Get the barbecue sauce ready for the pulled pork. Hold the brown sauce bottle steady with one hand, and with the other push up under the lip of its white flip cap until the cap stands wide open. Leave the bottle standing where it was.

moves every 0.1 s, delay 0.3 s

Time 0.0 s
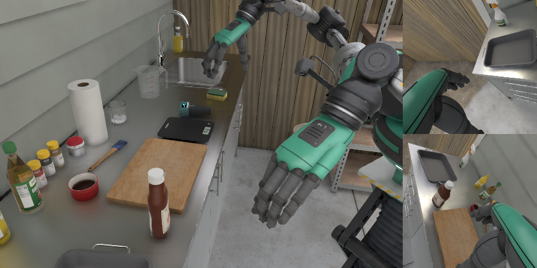C532 R515574461499600500415499447096t515488623i521606624m504606625r487607622l472604602e599556521 L531583343500600500585500553096t515512623i521394624m504394625r487393622l472396602e616564307

hold
R500502500 L500502500e499504500
R500507500e497511500 L500507500e495517501
R500514499e495520500 L500515500e492529501
R499520499e495526500 L499521500e491537501
R498524499e498526500 L499525499e492539501
R499525500e499524499 L499526499e492536500
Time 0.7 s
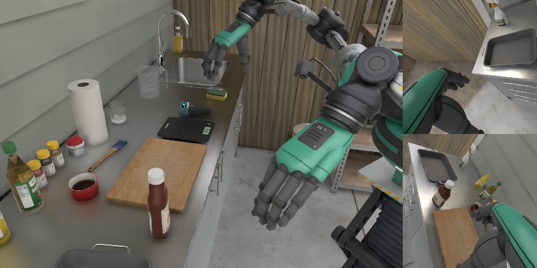C532 R515576461499600500415499448096t515488623i521606624m504606625r487607622l472604602e599557521 L531585343500600500585500553096t515512623i521394624m504394625r487393622l472396602e615567307

R500522500e499523498 L500523500e493532500
R501520500e498524498 L500520500500500499500e493530501
R501519500e498522498 L500519500e493528501
R500518500500500499500e499520498 L500517500e494526500
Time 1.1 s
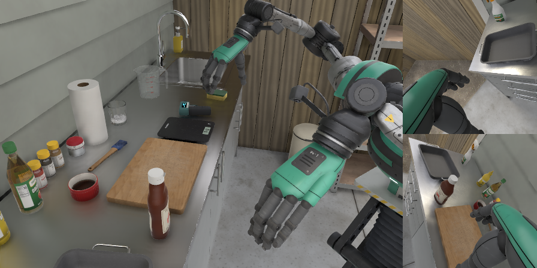C532 R514587461499600500415499448096t515488623i521606624m504606625r487607622l472604602e598570521 L531596343500600500585500553096t515512623i521394624m504394625r487393622l472396602e612586307

R500519500e499520497 L500519500e494528499
R500520500e499523497 L500521500e493530499
R500521500e500524497 L500521500e492531499
R500521500e500525497 L500521500e492532500
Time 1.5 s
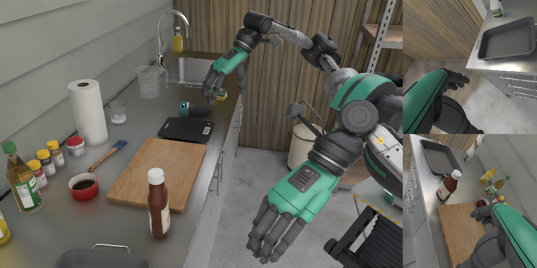C532 R514594461500600500415500447096t515488623i521606624m504606625r487607622l472604602e598577520 L531603343500600500585500553096t515512623i521394624m504394625r487393622l472396602e609595307

R500521500e500525497 L500521500e492532500
R500521500e500525497 L500521500e491532500
R501521500e500527497 L501521501e491532500
R501518500e499527497 L501518501e491527499
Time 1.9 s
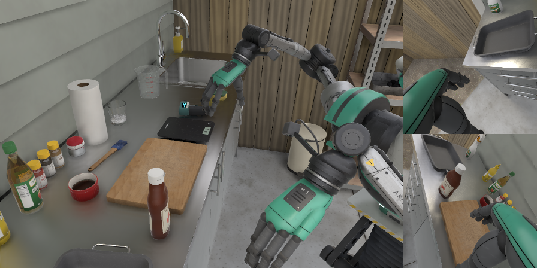C532 R514603461500600500415500447096t515488623i521606624m504606625r487607622l472604602e598587519 L531613343500600500585499553096t515512623i521394624m504394625r487393622l472396602e606607307

R501513501500500501500e498525497 L501511501500500501500e493517497
R502506501e499516498 Le497507496
R502500501 L502499500
hold
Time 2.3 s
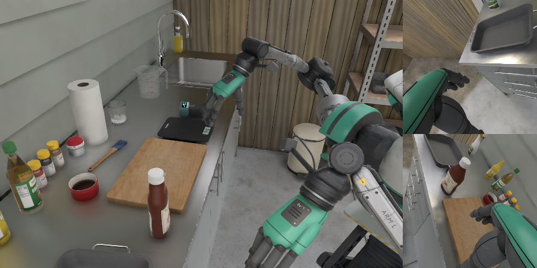C532 R515612461500600500415500448096t515488623i521606624m504606625r487607622l472604602e598598518 L531621343500600500585500553096t515512623i521394624m504394625r487393622l472396602e602620307

hold
hold
L499502500
Lt507496501i500497499m500499500
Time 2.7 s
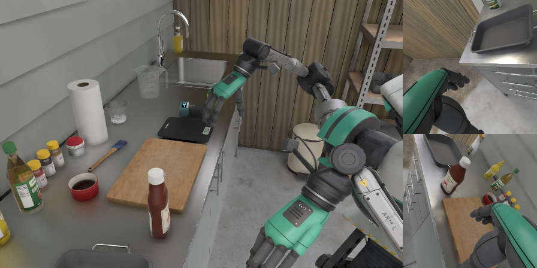C532 R515612461499600499415499448096t515488623i521606624m504606625r487607622l472604602e597602518 L531621343499600500585500553096t515512623i521394624m504394625r487393622l472396602e601621306

Lt537474501i501491496m500491499r500496499
Lt557443487i503475486m500478495r498487495l497496497
Lt548419466i505470479m500462483r496472485l494491493
Lt508414454i504473478m500466480r496470480l490484486
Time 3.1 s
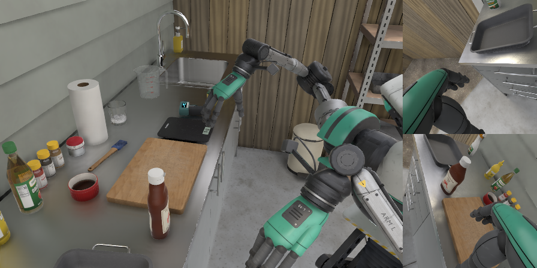C532 R515612461499600500415499448096t515488623i521606624m504606625r487607622l472604602e597602518 L531621343500600500585500553096t521509624i521393624m504393625r487393622l472396602e602622306

Lt485441465i503485485m500479484l491484485
Lt480471482i501495495r499491492l495493493
Lt488491495i501497497m501500500l498498497
Lt497503506i501506506m501530519r500512510l499502501
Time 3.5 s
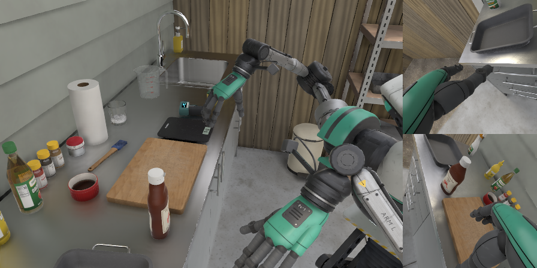C532 R515612461499600500415499448096t515488623i521606624m504606625r487607622l472604602e597602518 L531621343500600500585500553042t575415584i526363604m504352607r484362604l464385594e602622306

Lt492511514i502518514m501585515r503556522l502526513
Lt484517516i502526518m501604472r506596495l511566504
Lt477518512i502520512m501573443r506585451l516576470
Lt483510504i501512506r504543440l511547450
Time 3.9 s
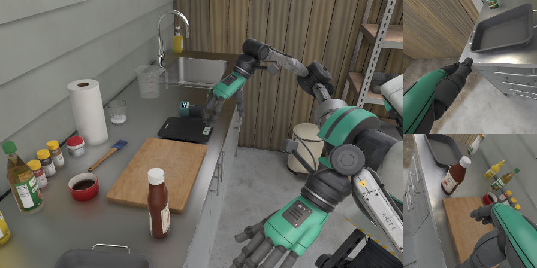C532 R515612461499600500415499448096t515488623i521606624m504606625r487607622l472604602e597602518 L531621343500600500585500553020t558401580i527364605m505369619r483366608l461384593e602622306

Lt491507502l506512462
Lt497502499m500500493l502499486
Lt499503501m500499495r500500496l501499496
R498501499499501499500t500506501i500494501m500494500r500494500l500496502 L499500502502500501500t500502500r500500498e502499498
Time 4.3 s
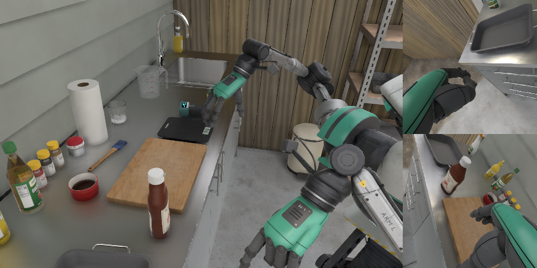C532 R515612461499600500415499448096t515488623i521606624m504606625r487607622l472604602e597602518 L531621343500600500585500553000t534419594i529388621m506461570r490463565l477464563e602622306

R495503497496502499500t500511501i500489501m500488500r500488500l500491504 L498501506505500503500r500500499e505498494
R489506493493503498500t500508501i500493501m500489500r500489500 L496502513510500506500e507498492
R482510489491505497500t500505500i500495500m500495500r500495500 L494503521514500509500e507499492
R477513486490506497500t500504500i500498500r500498500l500499501 L492503527516500510500e507500492
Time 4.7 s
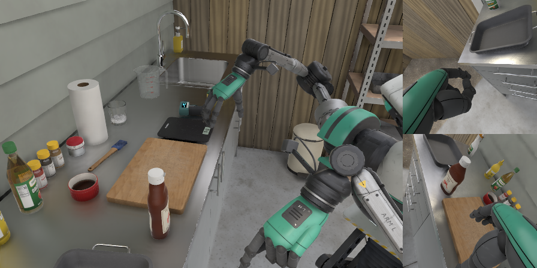C532 R514613461500600498414499448095t515492624i521601625m504603625r488603622l472601604e597601518 L531621344499600502585500553000t533422594i529389621m506460564r490462559l478462555e602622306

R475513486489506497500t500511501i500494500m500499500 L492504529517500511500e504508496
R474512487489506497500t500502500i500499500 L492504530518500511500e501517500
R475512486489507497500t500498500 L492503530518500511500
R475513486489507497500 L492504530517500510500
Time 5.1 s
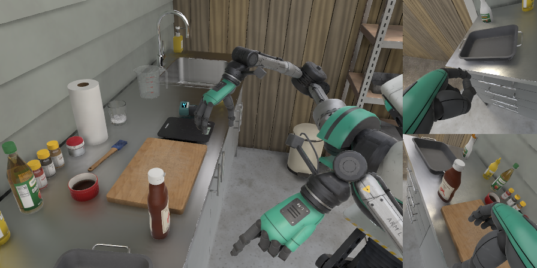C532 R507617456503599485411496455079t515500624i521594626m504595625r488594622l472596606e593602517 L528622353486597521585501553000t533422594i529389621m506460564r490462559l478462555e605621303

R475512487488506497500 L493504530517500510500
R475513487488506497500 L492504530517500511500
R475513487489507497500 L492504530517500511500
R476513487489507497500 L491505531517500511500
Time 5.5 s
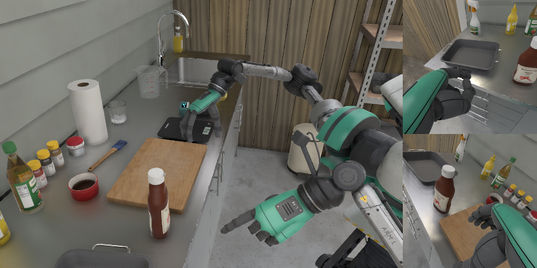C532 R496622449507595469407495464078t515501625i521593626m504594625r488594622l472595607e585603516 L524624367472586544585500553000t533422594i529389621m506460564r490462559l478462555e604629304

R476513486489506497500 L491505531517500510500
R476513486489506497500 L491505531517500510500e501525513
R476514486489506497500 L490504531517500511500e501525514
R477514485489507497500 L490504532517500511500e501527518
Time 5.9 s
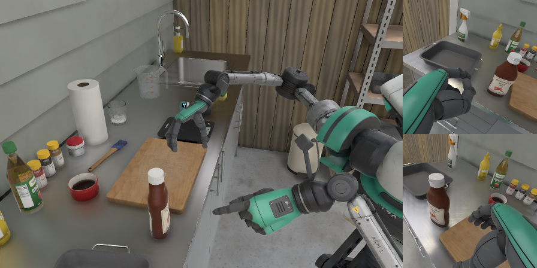C532 R486627443508588453404494473078t515501625i521593626m504594625r488594622l472595607e578606515 L519625380460567562585500553000t533422594i529390622m506460564r490462559l478462555e604640307

R478515484489507497500 L489505531517500511500e501529522
R479515483489507497500 L488504531517500511500e502529525
R481516483489506497500 L486505531517500511500e502529529
R485517483489506497500 L486504529517499511500e503528531
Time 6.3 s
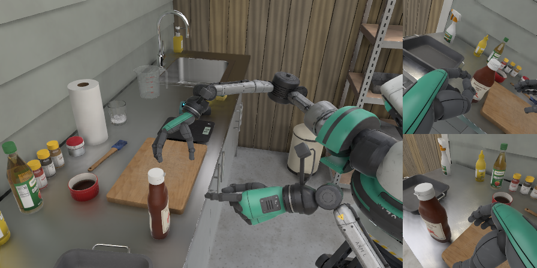C532 R476633436507579439402496482078t515501625i521593626m504594625r488594622l472595607e570609513 L515626394452544576585500553000t533422594i529390622m506460564r490462559l478462555e604650314

R489516484489507497500 L486505525518499510500e505525530
R494512487490506498500 L488503518515500509500e504517523
R498507490493504499500 L492502512511500507500e503510515
R500505494496502499500 L496501506506500504500e502505508
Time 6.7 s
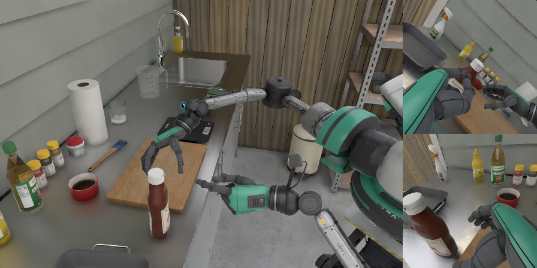C532 R468639429505568427400498491078t515501625i521593626m504594625r488594622l472595607e564613510 L509627406447517583584500554000t533422594i529390622m506460564r490462559l478462555e605662325

Le501502503
hold
hold
R500500496 L498500500e498498499
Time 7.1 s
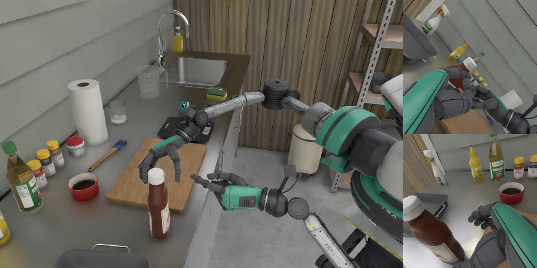C532 R467642425503561421400500497078t515501625i521593626m504594625r488594622l472595607e562614509 L505627411447501585585500553000t533422594i529390622m506460564r490462559l478462555e606667332

R501501489 L494501500501499500500e496495497
R501502479500501500500 L489502499e493490496
R501503472t500501500i500498500m500497500r500497500 L485502498500499500500e491486495
R501504468500501500500t500504500i500496500m500495500r500495500l501498501 L483503498500498500500e489484496
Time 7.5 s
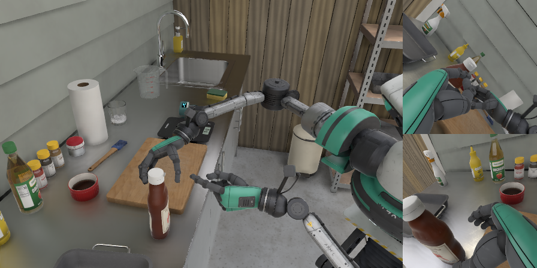C532 R467642424503561421400500497078t515501625i521593626m504594625r488594622l472595607e562614509 L505627411447501584584500553000t533422594i529390622m506460564r490462559l478462555e606666332

R501504468500501500500m500495500r500495500 L483503499e489485497
R501504471t500503500i500496500m500495500r500495500l500497501 L484503500500499500500e491487500
R501503475500501500500t500503500i500496500m500495500r500495500l500496502 L486502500500499500500e493490501
R501501482t500503500i500496500m500495500r500495500l500496501 L491500500500499500500e495492501
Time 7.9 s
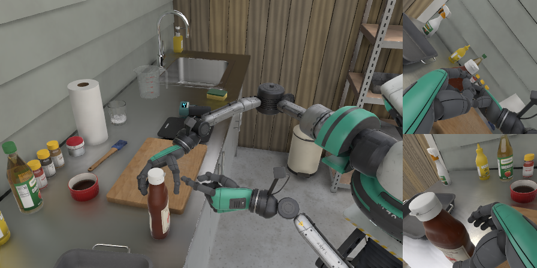C532 R467644412502561421400500498072t515503625i521590626m504590625r488590622l472595607e557617506 L498628410445500583583500555000t533422594i529390622m506460564r490462559l478462555e602661330

R501501489t500503500i500496500m500495500r500495500l500493501 L495500499e496494499
Rt500503500i500496500m500495500r500495500l500496500 L498499499e498495499
Rt500503500i500496500m500495500r500495500l499500499 Le499498499
Rt500504500i500495500m500495500r500495500l499503498 L500500500
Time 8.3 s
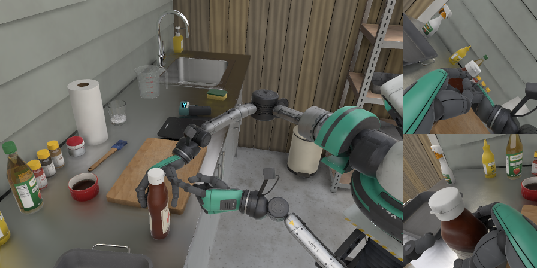C532 R467645403501561421400500499063t515506625i521585626m504584625r488584622l473588610e552622502 L493629410444500583583500556000t533422594i529390622m506460564r490462559l478462555e599657330

Rt500504500i500495500m500495500r500495500l499504498
Rt500504500i500495500m500498500r500495500l499504498
Rt500504500i500495500m500501500r500495500l499504498
Rt500505500i500494500m500501500r500499500l499508498
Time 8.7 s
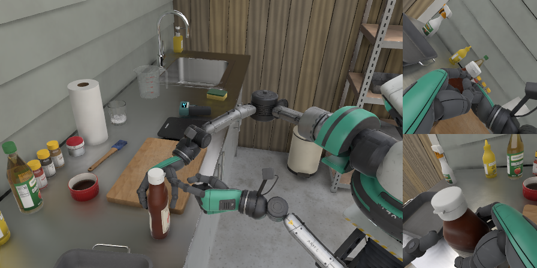C532 R467645403501561421400500499054t515510625i521580626m504578625r488578622l473582611e552622502 L493629410444500583583500556000t533422594i529390622m506460564r490462559l478462555e599656330

Rt500505500i500499500r500501500
Rt500507499i500496499m500497499r500499500
Rt501519497i500489498m500494499r500497499l500501500
Rt503531492i500482496m500491498r500495499
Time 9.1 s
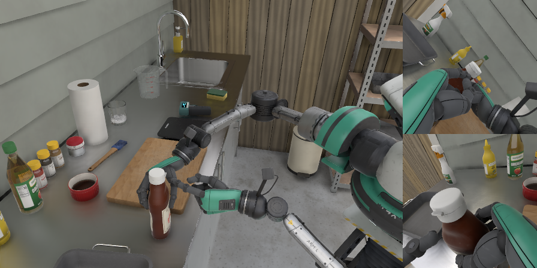C532 R467645403501561421400500499048t515514625i521575626m504578626r488575622l473587610e552622502 L493629410444500583583500556000t533422594i529390622m506460564r490462559l478462555e599656330

Rt503534491i499481495m500492498r500495499
Rt503535490i499479495m500490498l500499500
hold
Rl500499500
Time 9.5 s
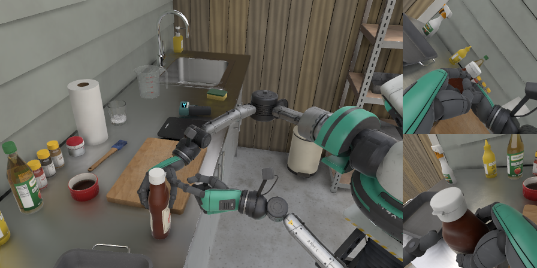C532 R467645403501561421400500499043t515517624i521575626m504575625r487574621l472589609e552622502 L493629410444500583583500556000t533422594i529390622m506460564r490462559l478462555e599656330

Rl500498500
hold
L497498502e497495501
L494497503e494491502
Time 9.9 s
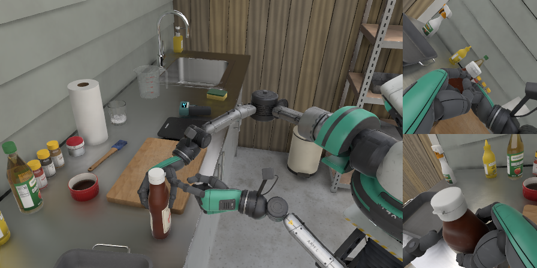C532 R467645403501561421400500499043t515517624i521574626m504575625r487574621l472588609e552622502 L493629410444500583583500556000t533422594i529390622m506460564r490462559l478462555e599656330

Rl500499500 L491497503e493489502
L491497501e493489501
L493495500e494488499
L496493500e495487497
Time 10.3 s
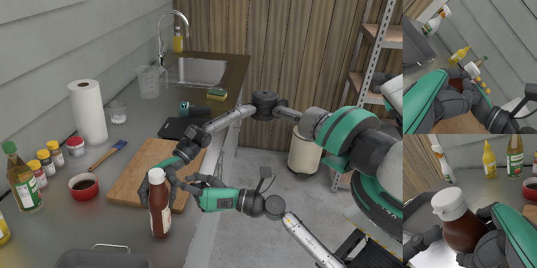C532 R467645403501561421400500499043t516517624i521574626m504575625r487574621l472586609e552622502 L490628411444500583583500556000t533422594i529390622m506460564r490462559l478462555e597653331

Rt502534490l500499500 L498490500e495487497
L498489499i500499499e495486496
R501500499 L498488500e495485496
L499486500i503499499e495484497
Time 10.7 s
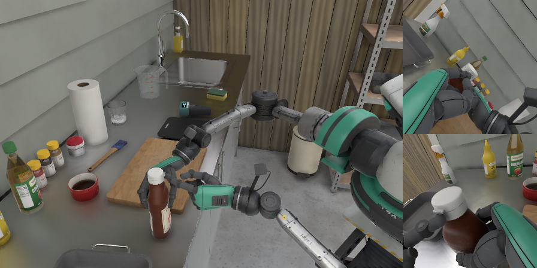C532 R467645403501561421400500499043t516517624i521575626m504575625r487574621l472585609e552622502 L488626411444500583583500556000t533422594i529390622m506460564r490462559l478462555e595649330

L499484500499500500500e495481497
Rt498534490i500478494r501496499l500499500 L498483500499500498500i508500500e494476497
L493488500499500494500i502500500e492467497
L489487500499500491500e491457498
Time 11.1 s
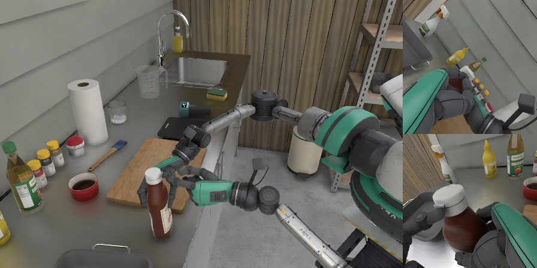C532 R467645403501561421400500499043t518517624i520575626m504574625r487573621l472584609e552622502 L487622411444500583583498556000t533422594i525390621m506460564r490462559l478462555e593643329

L485487500499500488500e492450503
L484487499500499487500e494449508
L482488499500499487500i499501500e496455514
L482491500499500487500
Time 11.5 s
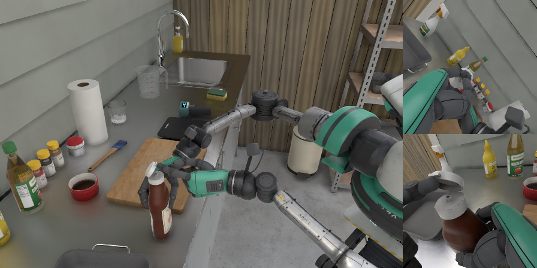C532 R468645403501561421400500499043t516517624i521575626m504575625r488573621l472583609e552622502 L484616411444506583582491556000t533422594i529390621m506460564r490462559l478462555e590630328

L481493500499500487500
L482498500499500488500
Rt499534490m501490497l500499500 L485501500500500489500
L488503500500500491500e498493522
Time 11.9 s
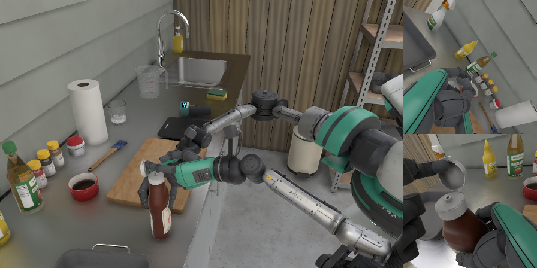C532 R468645403501561421400500499043t516517624i521575626m504575625r488573621l472583609e552622502 L476612411446516582579476557000t533422594i529391621m506460564r490462559l478462555e588612333

L493502500
hold
hold
hold
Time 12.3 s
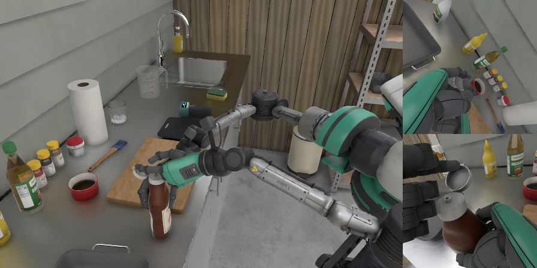C532 R468645403501561421400500499043t515517624i521574625m505574625r488573621l472582609e552622502 L471613411449524583575466557000t533422594i529391621m506460564r490462559l478462555e587608343

L505496499i500499501
Rt500526494i499484497m500493498r500497500l500499500 L510492498
Rt500509499i500495500m500498500r500499500l500499500 L517489495
Rt500499500i500501500m500501500r500501500l500501500 L523489494i500501500
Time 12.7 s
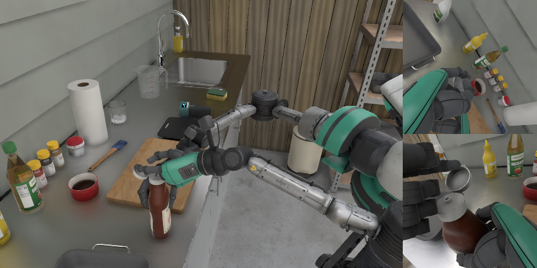C532 R468645403501561421400500499043t515517624i521574625m505574625r488574621l472582609e552622502 L471613411449524582575466557000t533422594i529391621m506460564r490462559l478462555e587607344

Rt500499500i500501500m500501500r500501500l500502500 L527490493i500500499
Rt500499500i500502500m500502500r500502500l500503500 L529492493i500500499
Rt500499500i500502500m500502500r500503500l500503500 L529493493e511491473
R500499501t500495500i500505500m500505500r500506500l500506500 L529494493e512490475
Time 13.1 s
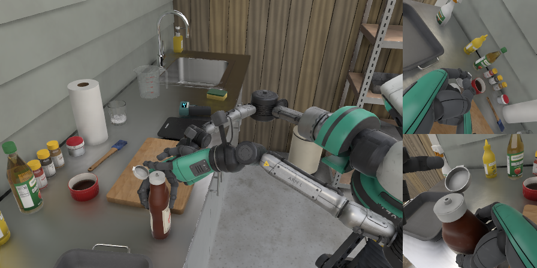C532 R467645403501561421400500499046t515514625i521575626m505576625r488575622l472582609e552622502 L478609409448524582575466557000t533422594i529390622m506460564r490462559l478462555e589604336

R500498506t500491500i500510500m500510500r500510500l501507499 L529496493500500499500
R500497513t500488500i500514500m500514500r500514500l501510497 L529495494
R501496524t500486500i500516500m500517500r500516500l501510496 L529496494
R500494535t500489500i500512500r500513500l499511494 L529497494
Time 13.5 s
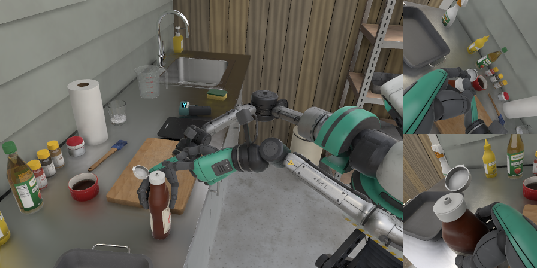C532 R467645403501561421400500499054t515511625i521580626m504580625r488580622l472589609e552622502 L490606406448524582575466557000t533422594i529390621m506460564r490462559l478462555e593601325

R500493541i500507499l499507496 L526498494
R500494542l499503499 L522498495e512496484
R500494541l500499501 L516498496
R500494539 L510499497
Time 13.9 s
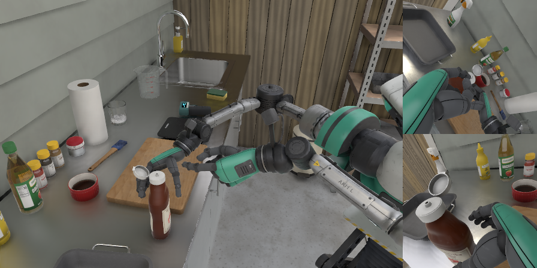C532 R467643414501561421400500499088t515495625i521598626m504598626r488598622l472601604e557618506 L502605403448524582574465557000t533422594i529390621m506460564r490462559l478462555e598599316

R500494530500500501500l500498501
R500497519 L501499500
hold
R500499502
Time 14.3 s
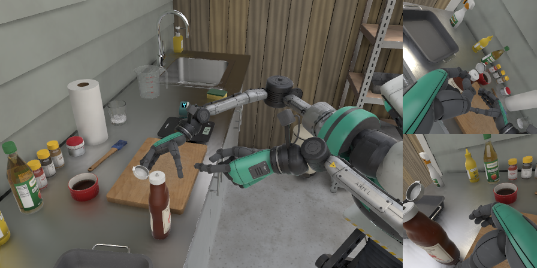C532 R467641431500561421400500499090t515494625i521600625m504599625r488599622l472601604e565612511 L508604402448524582574465557000t533422594i529390621m506460564r490462559l478462555e602598311

Rl500499500
hold
Rl501499501
Rl501499501
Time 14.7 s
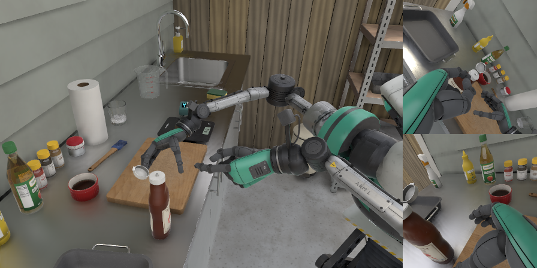C532 R467640434500561421400499499090t515494625i521600625m504599625r488599622l472600605e567611512 L508604402448524582574465557000t533422594i529390621m506460564r490462559l478462555e602598311

hold
Rl500501500
R500500500
hold
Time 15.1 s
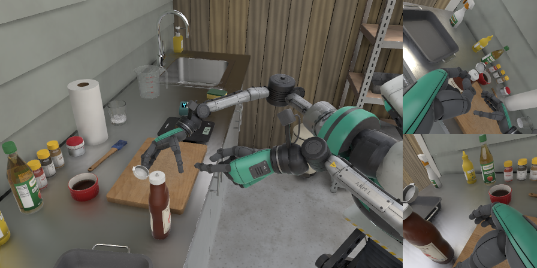C532 R467640434500561421400499499090t515494625i521600625m504599625r488599622l473599605e567611512 L508604402448524582574465557000t533422594i529390621m506460564r490462559l478462555e602598311

hold
hold
hold
hold
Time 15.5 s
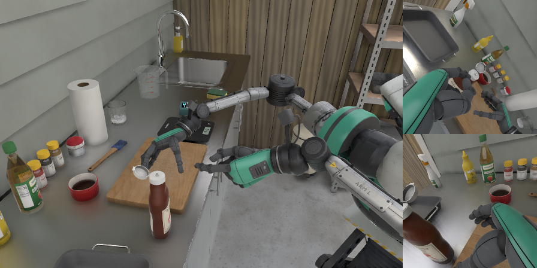C532 R467640434500561421400499499090t515494625i521600625m504599625r488599622l473598605e567611512 L508604402448524582574465557000t533422594i529390621m506460564r490462559l478462555e602598311

hold
hold
hold
hold
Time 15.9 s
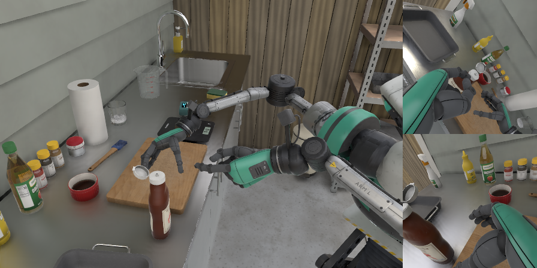C532 R467640434500561421400499499090t515494625i521600625m504599625r488599622l473598605e567611512 L508604402448524582574465557000t533422594i529390621m506460564r490462559l478462555e602598311

done
